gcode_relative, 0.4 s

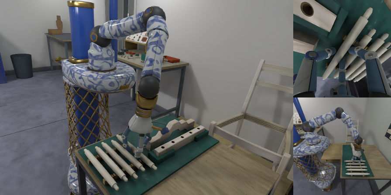R 550 -137 28, 0 -17 -99, 0 -99 17, 38, tips 0 -27 147, 24 14 146, -24 14 147. Base. Camera 991 -510 493, -67 63 -39, 66 75 7

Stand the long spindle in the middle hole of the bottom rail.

G91 G1 X0.0 Y-0.4 Z-0.4 A0.0 B0.0 C0.0 S21.2
M100 (thumb) 0.0 11.4 -0.1
M100 (index) -8.7 -4.9 0.1
M100 (middle) 10.1 -4.4 -0.1
